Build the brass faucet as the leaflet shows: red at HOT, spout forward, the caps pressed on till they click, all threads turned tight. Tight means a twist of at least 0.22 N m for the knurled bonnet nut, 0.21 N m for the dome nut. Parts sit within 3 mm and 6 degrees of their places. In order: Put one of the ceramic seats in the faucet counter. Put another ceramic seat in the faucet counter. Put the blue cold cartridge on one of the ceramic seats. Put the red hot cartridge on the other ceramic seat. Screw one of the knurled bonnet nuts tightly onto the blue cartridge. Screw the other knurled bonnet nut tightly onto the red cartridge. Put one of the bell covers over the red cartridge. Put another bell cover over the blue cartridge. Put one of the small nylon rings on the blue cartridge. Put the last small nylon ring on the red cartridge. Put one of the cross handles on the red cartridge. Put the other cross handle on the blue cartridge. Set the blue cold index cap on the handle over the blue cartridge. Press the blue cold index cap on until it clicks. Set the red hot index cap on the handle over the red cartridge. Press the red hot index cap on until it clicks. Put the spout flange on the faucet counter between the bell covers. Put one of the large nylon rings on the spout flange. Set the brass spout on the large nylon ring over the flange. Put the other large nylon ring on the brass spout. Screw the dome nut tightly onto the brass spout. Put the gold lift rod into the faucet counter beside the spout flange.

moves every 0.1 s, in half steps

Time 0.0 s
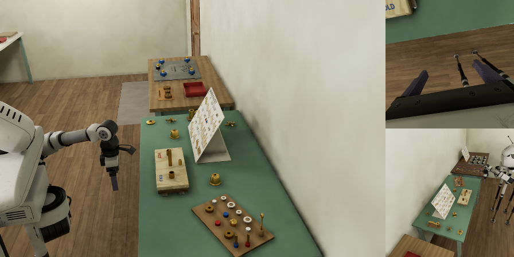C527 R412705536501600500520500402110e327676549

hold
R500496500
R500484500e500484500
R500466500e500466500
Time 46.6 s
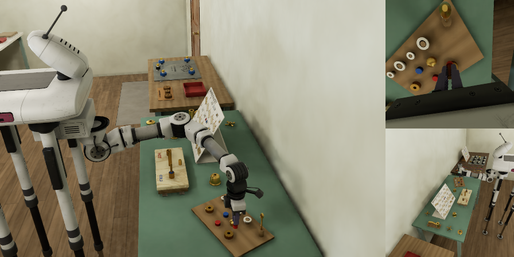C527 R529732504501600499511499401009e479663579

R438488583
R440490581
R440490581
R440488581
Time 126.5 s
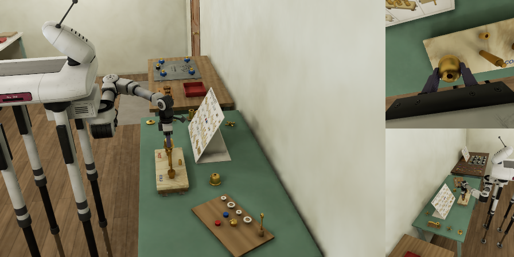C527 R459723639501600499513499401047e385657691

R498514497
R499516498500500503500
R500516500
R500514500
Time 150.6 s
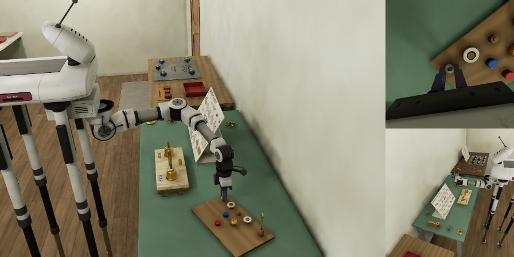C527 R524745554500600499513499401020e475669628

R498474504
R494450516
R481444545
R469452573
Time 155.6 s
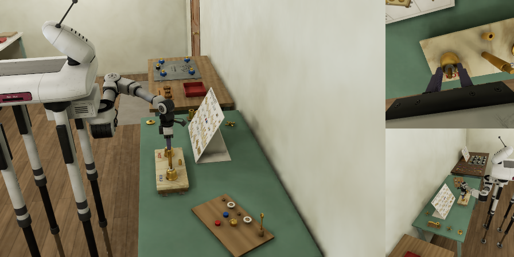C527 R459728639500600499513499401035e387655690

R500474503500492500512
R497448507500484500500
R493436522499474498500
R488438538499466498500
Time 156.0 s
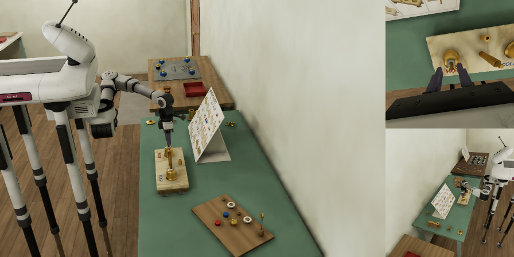C527 R459719641500600499524499403035e383651689

R483458559498462501500
R480482573500460503500
R478502579501462502500e443496489
R479514581500462500500e448500488
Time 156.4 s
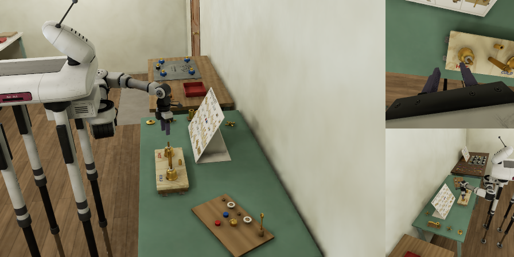C527 R455714656500600499551499414047e370649687

R483518580500462500500
R489518581500462500500
R491518582500462500500
R493518581501462502500
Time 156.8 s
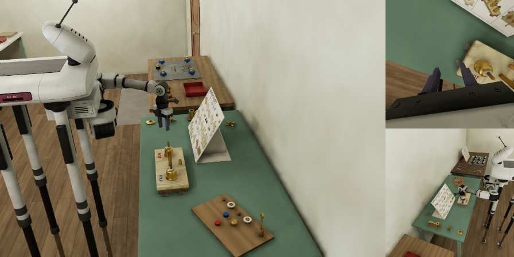C527 R452718671500600498570498429047e363651685

R494518582503462500500
R497518583502462499500
R497518583500462500500
R499518582501462502500
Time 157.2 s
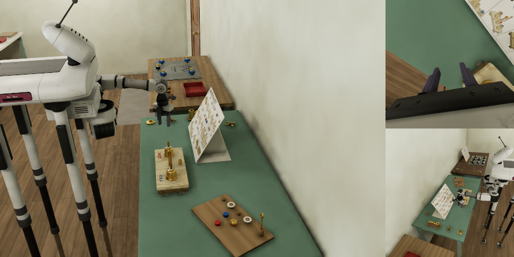C527 R451722691501600498589499455047e362653686

R499518582501462502500
R499518582502462499500
R500518580502462499500
R501518582500462500500
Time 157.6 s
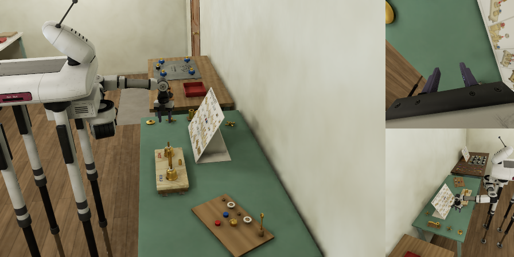C527 R451726709501600498598499482047e364656687

R501518582500462500500
R500520580501462502500
R501518582503462500500
R501518582503462500500
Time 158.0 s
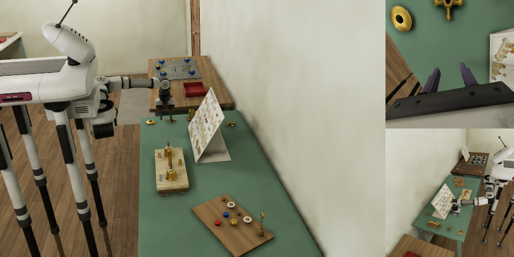C527 R452730726500600498599500511047e371659689

R501518582500462500500
R502518579500462500500
R502518579502462499500
R502518579503464500500
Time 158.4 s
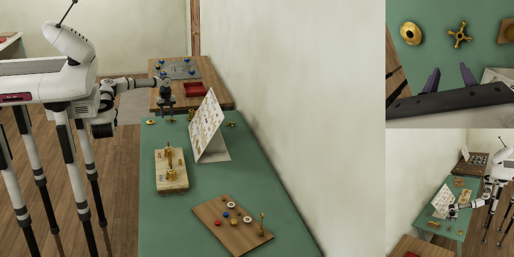C527 R452734744501600498592500539047e380664692

R503518574501466502500
R504520561500470500500
R502522540502480499500
R501520522503488500500
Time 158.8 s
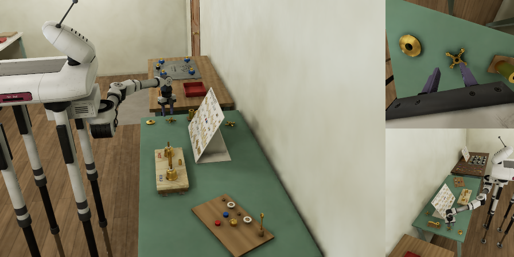C527 R452738756501600498583501556047e391669692

R501512509
hold
R500502500
hold
hold
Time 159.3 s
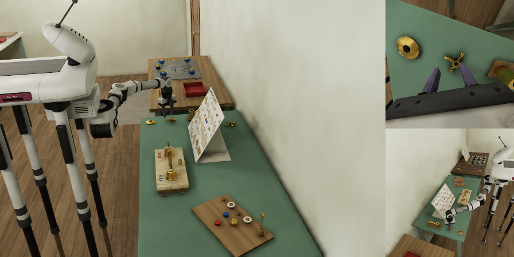C527 R452740758500600499581500559047e392671692

hold
hold
R512516504
R520532508502500499500
R520540508
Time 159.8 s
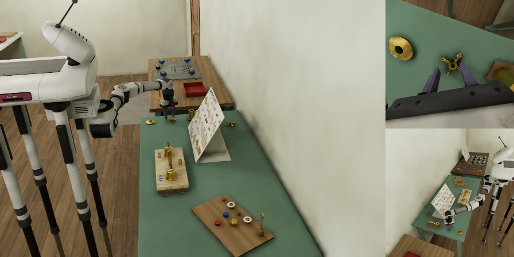C527 R455745759501600499581500559047e395673692

R512538506
R507528503
R503520500
R500510500
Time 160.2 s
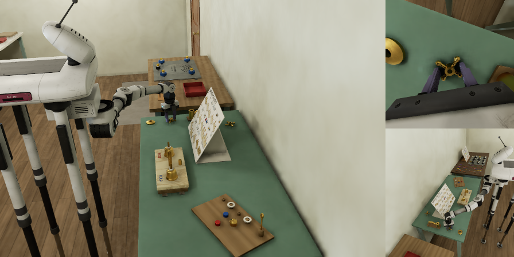C527 R456750760501600500581500559047e398677692

hold
hold
R500500500502502499472
hold
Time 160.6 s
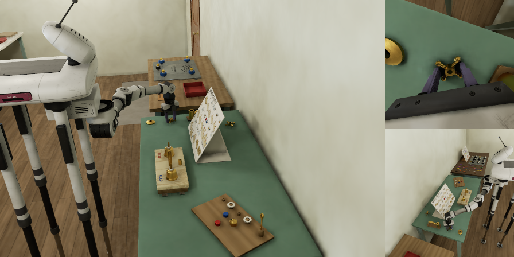C527 R456750760501600500581499559047e397677692

R500500500500500500500
hold
hold
R500500500
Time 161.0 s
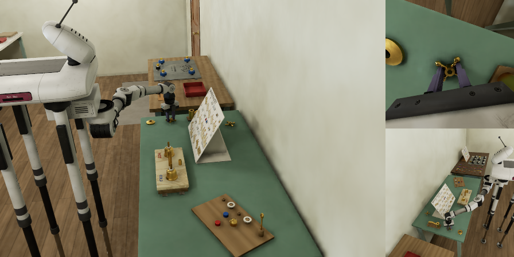C527 R456750760501600500581499559030e397677692

hold
hold
R500474493500504500500
R502448482500512500500
R501440453500520500500
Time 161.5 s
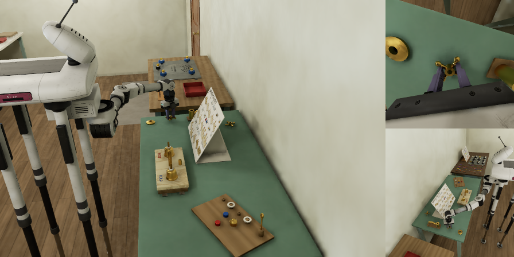C527 R456743757501600500584499554030e395673692

R502452420500526500500
R503462403500530500500
R502468398498530501500
R502472396498530501500
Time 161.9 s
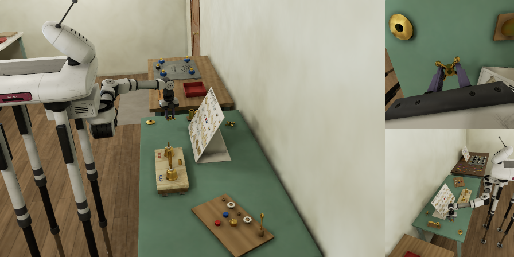C527 R457735736501600501594499535030e380664692

R502472396498530501500
R504472397498532501500
R505472396498532501500
R505474396499530498500
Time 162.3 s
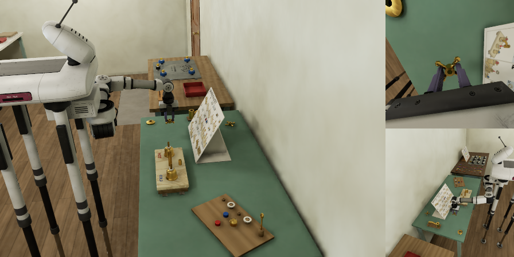C527 R457730714501600501599499512030e372657689

R504472397499530498500
R504472397498530501500
R505472396498530501500
R505472396498532501500
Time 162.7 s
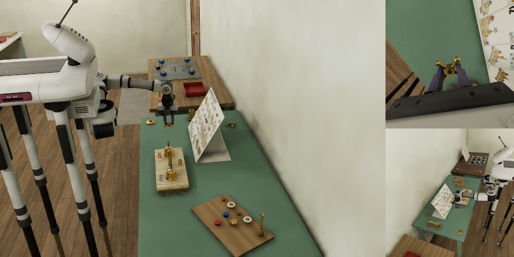C527 R458724692501600501599499490030e368652687

R505470396500532500500
R505472396500530500500
R504472397498530501500
R504472397498530501500
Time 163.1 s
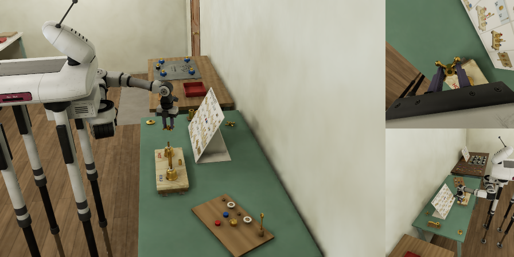C527 R458717670501600501594500467030e370647686

R505472396500530500500
R505472396499530498500e533510509
R505476399497530500500e541518513
R504494412498528501500e546508509
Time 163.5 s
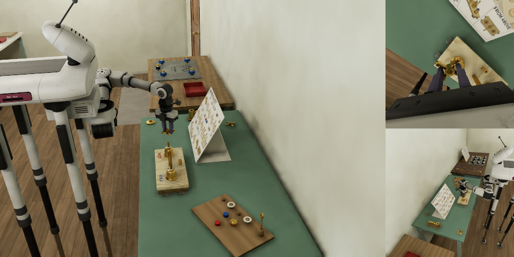C527 R459712648501600500585499447030e377647687

R503512427500524500500e549506504
R502524454500516500500e533510506
R501526480500510500500e518510505
R501518494
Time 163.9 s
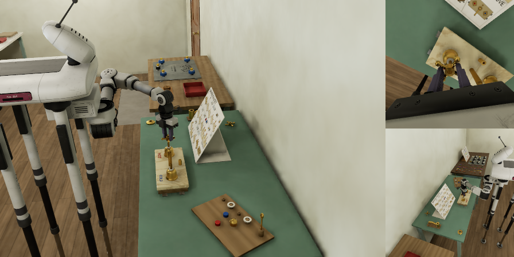C527 R459717639501600501579500438030e384649689

hold
hold
hold
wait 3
R497504500498500501500
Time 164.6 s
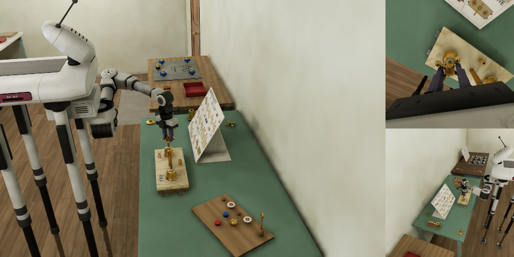C527 R459717639501600501579500438030e384649689

R497510500496500501500
R499512498
R500514500
R500524500
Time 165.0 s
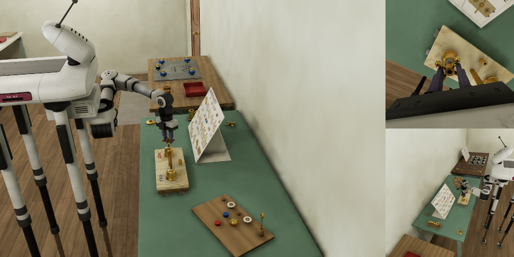C527 R459720639501600499579499438030e384651689

R500534500
R500530500
R500520500
R500508500
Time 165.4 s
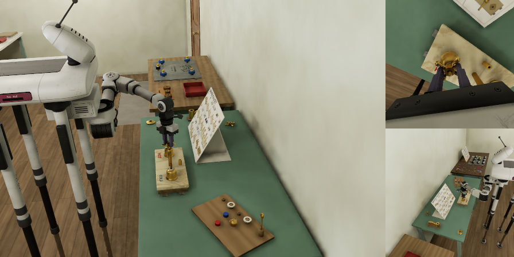C527 R459726639501600499579499438030e385654690

hold
hold
R500500500500500500513
hold
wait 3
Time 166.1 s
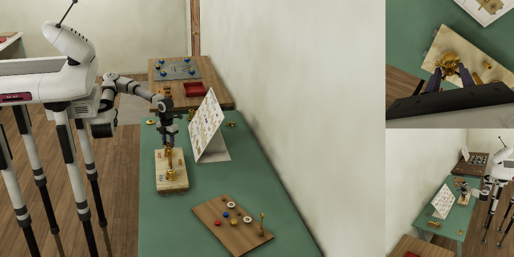C527 R459726639501600499579499438043e385654690

hold
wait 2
R500474500500498500500
R501444502500496500504
R505418504500494500500
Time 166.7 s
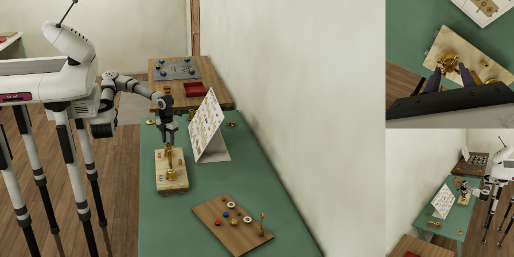C527 R459721639501600499579499439043e384651689

R508406504500492500500
R508410504500492500500
R505424504500492500500
R504444502500494500500e500492497
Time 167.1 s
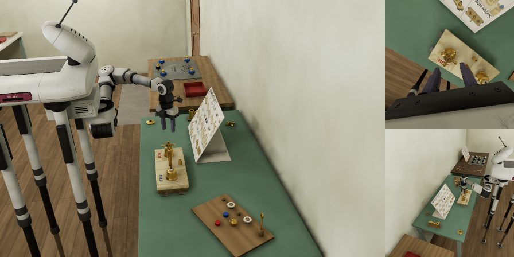C527 R461702640501600499583499444047e383643687

R504464502e512518506
R503484500e512520506
hold
R500500500
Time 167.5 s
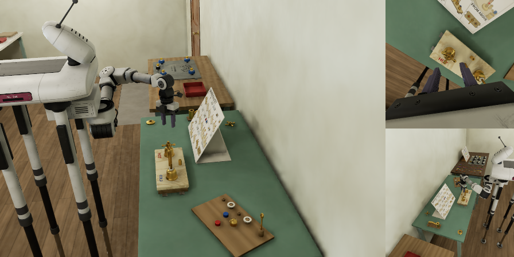C527 R461697640501600499583499445047e384646688

hold
hold
B501502500
B504507500
B507512500
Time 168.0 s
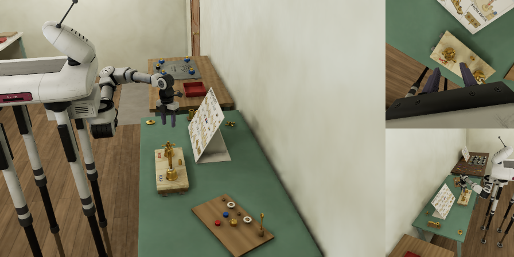C527 R462697641501600499583499445047e384646689

R500502503498498501500 B510518499
B513523499
B515527499
R501500502 B517530500
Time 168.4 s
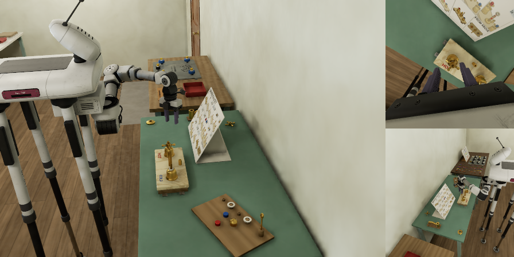C527 R466697651501600499584499445047e388646698

B519534499
B521537499
B522540499
B523542499
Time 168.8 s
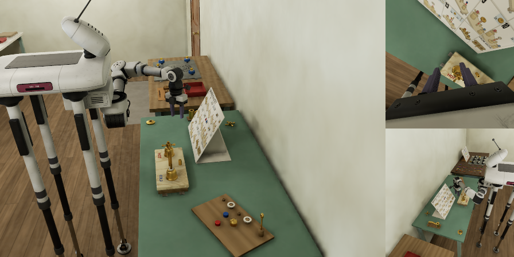C527 R473697667501600499584499445047e395646715

B524543499
B524543499
B524543499
B524542499
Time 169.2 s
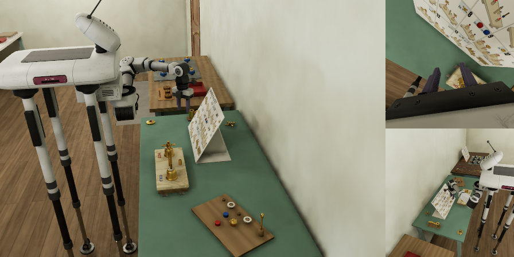C527 R480697684501600499584499445047e404646735

B523541499
B522539499
B520537499
B518534500
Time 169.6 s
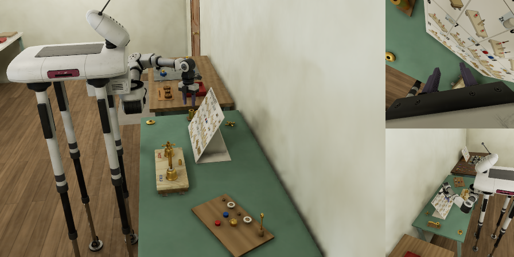C527 R488697704501600498583499445047e411646752

B517531500
B515526499
B512522499
B509517500
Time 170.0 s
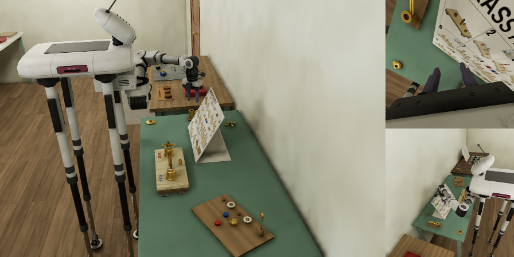C527 R493697717500600498583499445047e417646765

B507512500
B504506500
hold
hold
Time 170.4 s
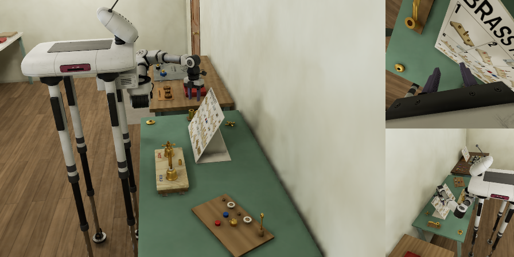C527 R495697720501600498583499445047e418646768

hold
hold
hold
hold
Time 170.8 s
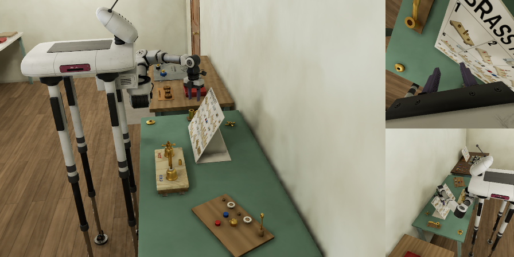C527 R495697720501600499583499445047e418646768

R500470500500498500500
R503440500
R513418505500496500500
R530412511500494500500
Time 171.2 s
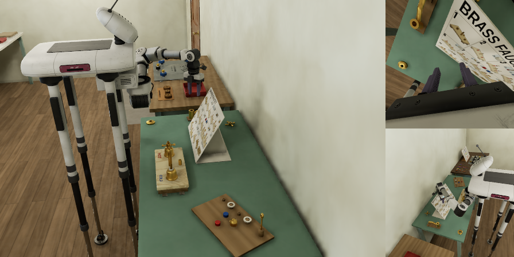C527 R496686721501600499584499446047e419642767

R558428520500494500500e553480492
R582454530500494500500e579504498
R596482535500494500500
R600500538500494500500
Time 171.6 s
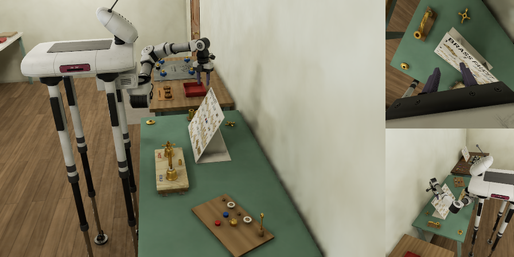C527 R509675725501600498586499450047e433640765

R601506536502494499500
R603510535502494499500
R605512534502494499500
R602518534502494499500
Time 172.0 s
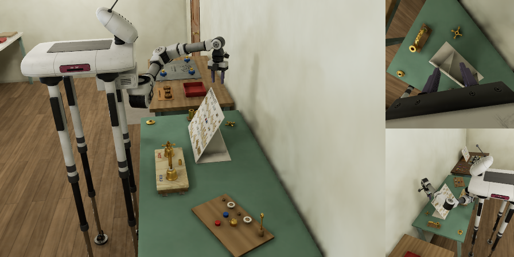C527 R534677734500600498589499454047e450641761

R592536530502494499500
R582560526502494499500e561518479
R558584520502494499500e538524491
R534600513502494499500
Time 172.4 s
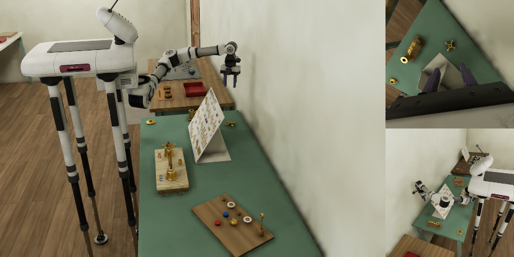C527 R550688739500600499591499458047e463645757

R513610505502494499500
R504610502502494499500
R501610502502494499500
R500606500500494500500
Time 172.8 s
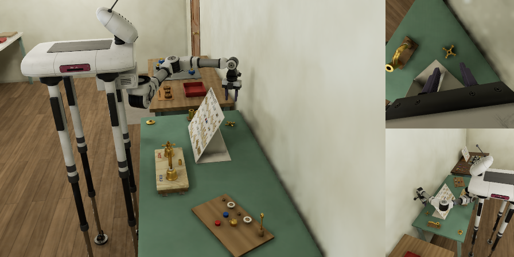C527 R552711740500600499593500462047e464656760

R500598500500496500500
R500584500500496500500
R500560500
R500538500
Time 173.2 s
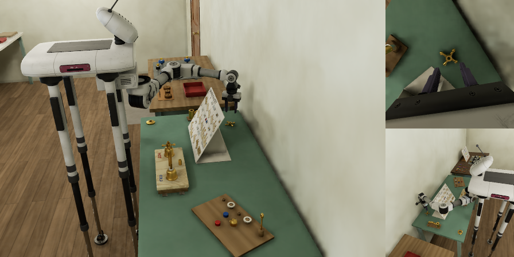C527 R552729740500600499594500465047e465664762

R499518498
hold
hold
R501500502500498500500
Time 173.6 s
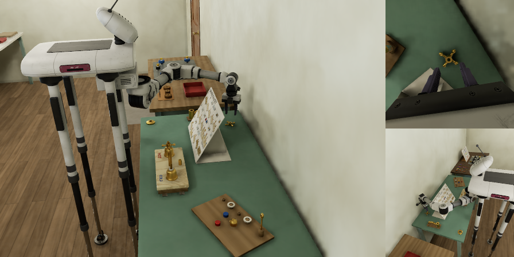C527 R552732740500600499594500465047e465665762

hold
R500500500
hold
Re501466494
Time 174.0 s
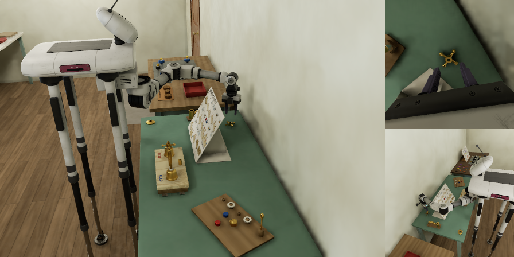C527 R552732740500600499594500466047e465665762

Re502432486
Re507420478
Re508424473
Re510428469
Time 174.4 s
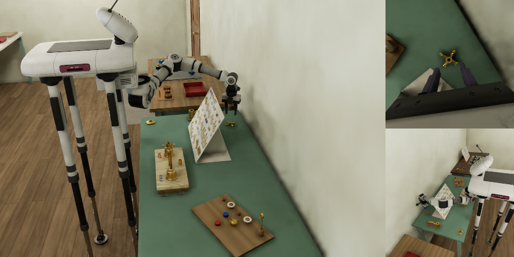C527 R552732740500600499594500466047e467650757

R502498499e512432465
R502498499499502498500e514436461
Re515442458
R500498500500500500500e516448457
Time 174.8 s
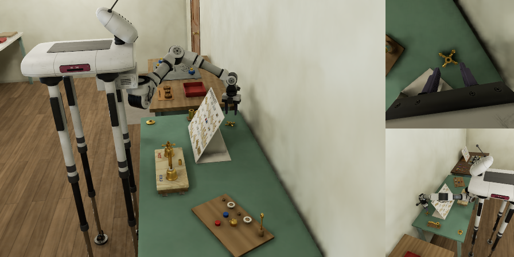C527 R552732740501600499594499465047e470637749

Re515462465
hold
hold
hold
